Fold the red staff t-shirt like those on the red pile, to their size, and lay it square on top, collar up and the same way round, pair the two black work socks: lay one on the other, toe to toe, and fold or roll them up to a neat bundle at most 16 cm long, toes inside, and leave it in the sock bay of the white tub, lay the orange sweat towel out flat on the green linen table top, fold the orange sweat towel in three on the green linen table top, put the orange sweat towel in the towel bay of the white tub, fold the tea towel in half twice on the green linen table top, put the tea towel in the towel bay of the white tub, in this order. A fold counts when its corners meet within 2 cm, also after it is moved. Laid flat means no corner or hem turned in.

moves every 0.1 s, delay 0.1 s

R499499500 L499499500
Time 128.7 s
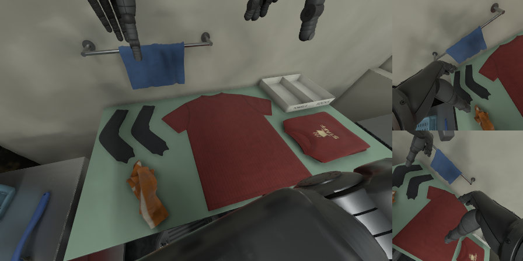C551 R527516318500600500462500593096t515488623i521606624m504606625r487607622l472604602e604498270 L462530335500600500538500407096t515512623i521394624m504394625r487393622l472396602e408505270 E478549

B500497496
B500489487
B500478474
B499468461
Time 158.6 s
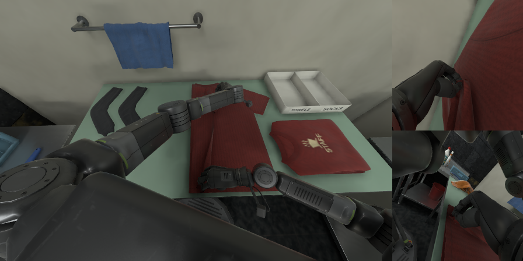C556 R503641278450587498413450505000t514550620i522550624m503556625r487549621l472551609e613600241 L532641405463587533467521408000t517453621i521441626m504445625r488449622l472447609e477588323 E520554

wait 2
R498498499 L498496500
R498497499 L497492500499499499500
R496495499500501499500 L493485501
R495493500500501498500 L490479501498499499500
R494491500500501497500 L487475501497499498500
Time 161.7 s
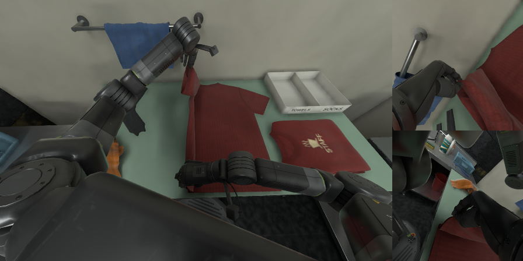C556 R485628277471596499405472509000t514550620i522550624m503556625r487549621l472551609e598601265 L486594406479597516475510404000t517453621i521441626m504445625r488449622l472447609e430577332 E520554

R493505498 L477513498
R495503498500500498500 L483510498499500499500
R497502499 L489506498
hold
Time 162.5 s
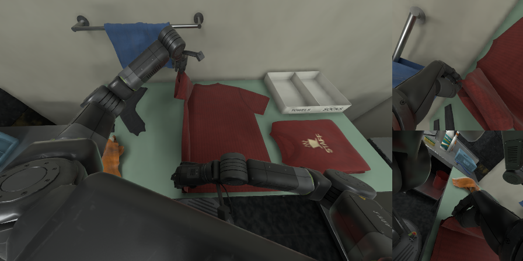C556 R482631277474597499404475509000t514550620i522550624m503556625r487549621l472551609e594603267 L476600405481597513476509403000t517453621i521441626m504445625r488449622l472447609e421580329 E520554

hold
hold
R502499498 L502498497
hold
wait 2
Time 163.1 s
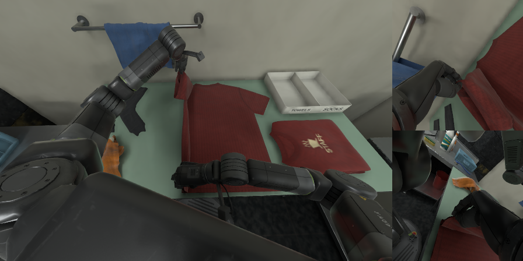C556 R482631277474597499404475510000t514550620i522550624m503556625r487549621l472551609e594603266 L476600405481597513476509403000t517453621i521441626m504445625r488449622l472447609e421580329 E520554

hold
hold
L501498499
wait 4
R501499499 L503500498
R502500499 L506503499
R504501499500500501500 L511508499501500501500
R506502499500500502500 L516512499
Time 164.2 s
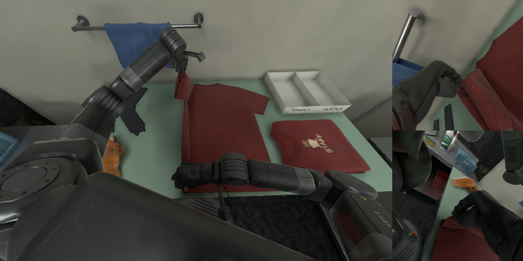C556 R483631277474597499404475509000t514550620i522550624m503556625r487549621l472551609e594602266 L477600405481597513476509403000t517453621i521441626m504445625r488449622l472447609e421580329 E520554

R507503499500500503500 L521515498502501502500
R508503499500500503500 L522516499502501503500
R508504499500500503500 L523518499503501503500
R508504499500500504500 L522517499503500503500
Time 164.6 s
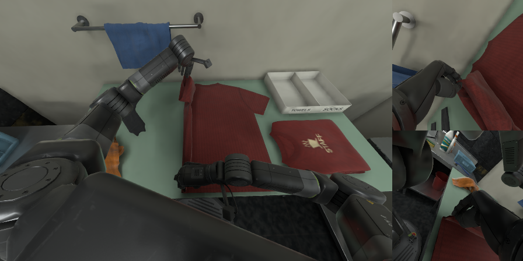C556 R485632277471596499405472509000t514550620i522550624m503556625r487549621l472551609e597602263 L484606405479597515475510404000t517453621i521441626m504445625r488449622l472447609e426583330 E520554

R507504499501500504500 L522518499503500503500
R507504499501499504500 L522517499502501503500
R507504499500499503500 L523518499502501503500
R507505499500499503500 L522518499502501503500
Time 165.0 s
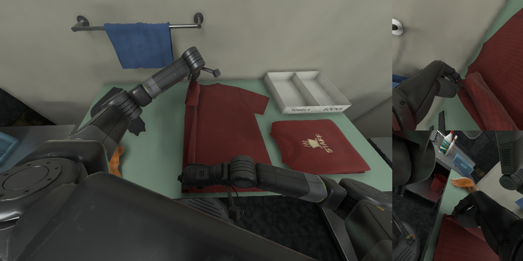C556 R487634277467594499406467509000t514550620i522550624m503556625r487549621l472551609e601602260 L491613406476595518475512404000t517453621i521441626m504445625r488449622l472447609e433586330 E520554

R506504499500499504500 L522518499503501503500
R506504499500499504500 L522518499503501502500
R507504500500499504500 L522518499503501502500e521503501
R507505499500499504500 L522518500502500503500
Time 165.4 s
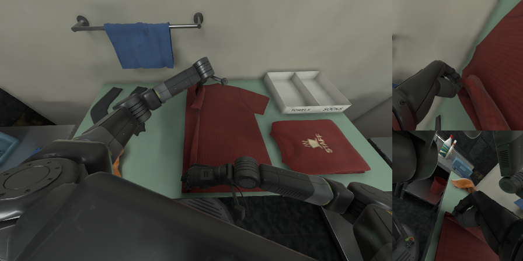C556 R489636277462593498408462508000t514550620i522550624m503556625r487549621l472551609e604600257 L500621406472593522472514405000t517453621i521441626m504445625r488449622l472447609e441589329 E520554

R507505499e508494496 L521517500502500503500
R506505499501500503500 L522518499502501503500
R506505500501499504500 L521518499503501503500
R506505499500499504500 L522519499503501503500
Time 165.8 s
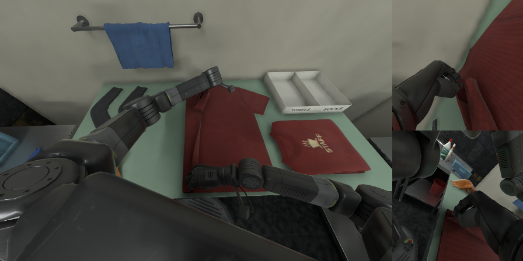C556 R492638277458591498409458507000t514550620i522550624m503556625r487549621l472551609e607599255 L508628406468592524472515405000t517453621i521441626m504445625r488449622l472447609e449590329 E520554

R506505500500499504500 L522518499503501503500
R506505499500500503500 L521518499502501503500
R505505500500500503500 L520517499502501503500
R504504499500499503500 L518515499502500502500
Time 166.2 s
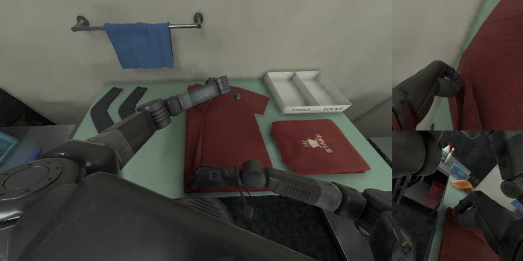C556 R494640278454589498411454506000t514550620i522550624m503556625r487549621l472551609e609598252 L516635406465590527470517406000t517453621i521441626m504445625r488449622l472447609e460591327 E520554

R503503500 L514511499502500501500
R502502499500500502500 L508506499
R500500499500500501500 L503502499
R499500499
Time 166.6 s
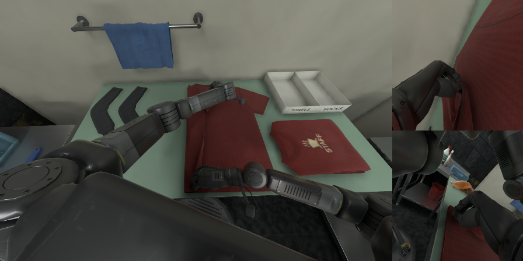C556 R495641278451587498413451505000t514550620i522550624m503556625r487549621l472551609e610599250 L522641406463588529469518407000t517453621i521441626m504445625r488449622l472447609e468591325 E520554

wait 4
L499499500
R498499500 L498499500
hold
L499499500
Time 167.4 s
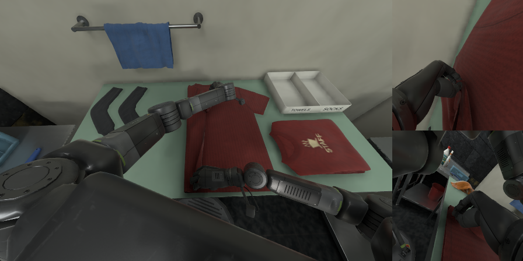C556 R495642278450587498413450505000t514550620i522550624m503556625r487549621l472551609e610599250 L523641407463588529469518407000t517453621i521441626m504445625r488449622l472447609e468591325 E520554

hold
hold
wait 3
R500500499501500499500
R500500499501500498500t503510495i498492496m501493497r500502500l500502500 Lt500488495i499515495m500505498r500498500l500499500
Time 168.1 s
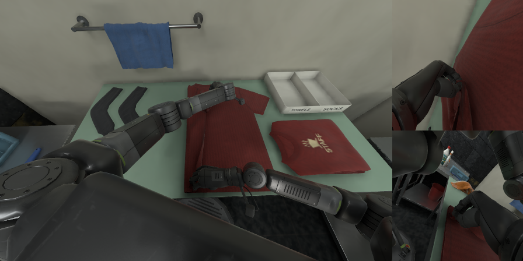C556 R495642278450587498413450505000t514550620i522550624m503556625r487549621l472551609e609599250 L522641407463588529469518407000t517453621i521441626m504445625r488449622l472447609e468591325 E520554

R500499499500500497500t502497501i499500499m501498499r500506500l500505500 Lt499501500i499507497m500500499r499494500l500494500
R501498500500500496500t501485504i500508501m501503500r500510500l500507500 L500499499t498512503i500500499m500496500r500493500l501494500
R502499500500500496500i499505501m501502500r500507500e502492508 L501499500t497512503i500501499r500494500l500494500
R503499500500500496500t502480504i499508501m501505499r500508500l500506500 L502498500t498515503i500496500m500494501r500493500l500493500
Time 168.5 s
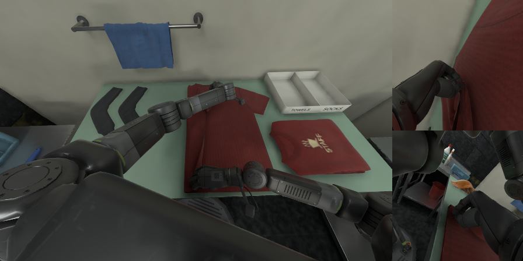C556 R495642278453588498412453505000t514548621i522554624m504557626r487555621l472556609e610598251 L523641407463588529469518407000t516457622i521442625m504443625r487444622l473443609e468591325 E520554

R504499499500500496500t501492501i499504500m500503500r500503500l500505500 L503498499t499507501i500497500m500497500r500496500l500495500
R505499499500500495500t500494500i500506500m500505500r500506500l500507500 L503498499t500506500i500494500m500495500r500494500l500494500
R507499499500501493500t500499500i500503500m500502500r500503500 L504498499500500499500t501500500i500498500m500498500r500498500l500498500
R513498500500503491500t500496500i500506500m500505500r500505500l500506500 L508496500500500497500t501504500i500495500m500495500r500495500l500495500
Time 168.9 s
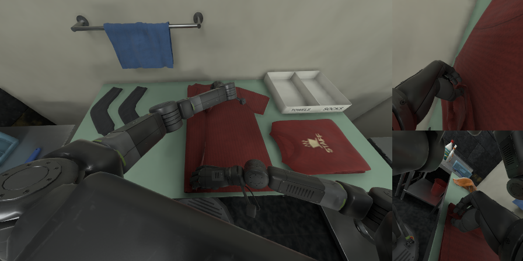C556 R497641278457590498410457505015t515531624i521560625m504561625r487561621l472562609e611595253 L524641407463588529469518407015t514469625i521439625m504439625r488438622l473436609e469591324 E520554

R520498501500504489500t500498500i500503500m500503500l500503500 L514495500501500495500t500502500i500498500m500498500r500497500l500497500
R526498500500504488500t500495500i500505500m500505500r500505500l500505500 L518494499501500495500t500505500i500494500m500495500r500494500l500494500
R530497501499504488500t500497500i500502500m500503500r500502500l500503500 L520493499501500495500t500502500i500498500m500498500r500498500l500498500
R529497501499504489500t500495500i500505500m500505500r500504500l500505500 L516492499500500494500t500505500i500494500m500494500r500495500l500495500
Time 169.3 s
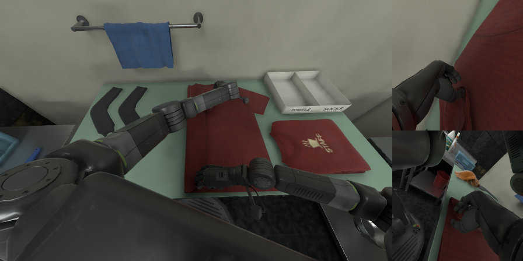C556 R505641278471596499405471509024t515527624i521567625m504567625r487567621l472569609e614591252 L529640407467590530470520407024t515473625i521434625m504434625r488433622l472431609e473590324 E520554

R527496501499505490500t500497500i500503500m500502500l500503500 L511491498500500494500t500502500i500498500m500498500r500499500l500498500
R524495502499507492500t500497500i500503500m500503500r500503500l500503500 L504490497499500494500t500504500i500496500m500496500r500496500l500496500
R522493503499508494500t500498500i500502500m500502500r500502500l500502500 L500487496497500495500i500498500m500498500r500498500l500498500
R520491505499508496500 L498484493496500495500t500503500i500497500m500497500r500497500l500497500
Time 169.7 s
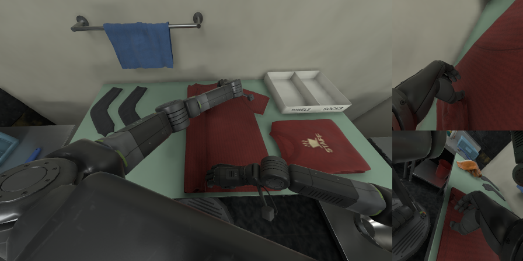C556 R516640279483599500403484516033t515523624i521571625m504571625r487571621l472574609e618586248 L534637406474592530472522407033t515477625i521429625m504429625r488429622l472426609e475588323 E520554

R520489507500508496500t500498500i500502500m500502500r500502500l500502500 L498480489496499495500t500502500
R520487509500509496500m500501500 L498477486496499494500t500502500m500498500r500498500l500498500e482499507
R519485511500509496500t500498500m500501500 L498474484496499494500t500502500i500498500m500498500r500498500l500498500
R517482512499509497500i500501500 L497470482496499495500
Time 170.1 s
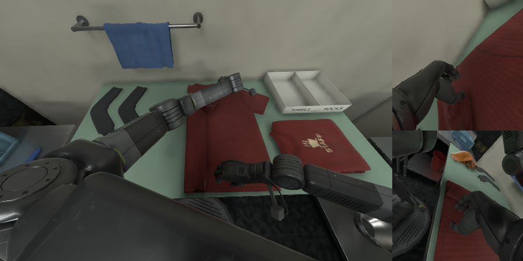C556 R525637282489599501404489527037t515521624i521573625m504573625r487574621l472576609e622581243 L534630403480595524474519405038t515480625i521426625m504426625r488426622l472424609e469589325 E520554

R517480514499508497500i500501500m500501500r500501500l500501500 L497469480496499495500t500502500m500499500r500498500
R516478516499508496500t500499500m500501500 L497468479496500495500r500499500l500499500
R516477517499509496500t500498500i500501500m500502500r500502500l500502500 L497470480497500496500
R514475518499509496500 L497476484498500497500
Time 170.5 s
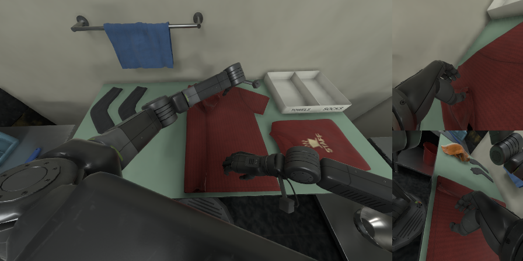C556 R532630287493600501408493538040t515520624i521574625m504574625r487575621l472577609e625575241 L534619395487597520476516404042t515482625i521425625m504424625r487424622l472422609e463588328 E520554

R513474519500509496500i500501500e503482505 L497484490498499498500
R512474519500508496500i500501500 L498492495
R510476518500507497500
R506481513500505498500
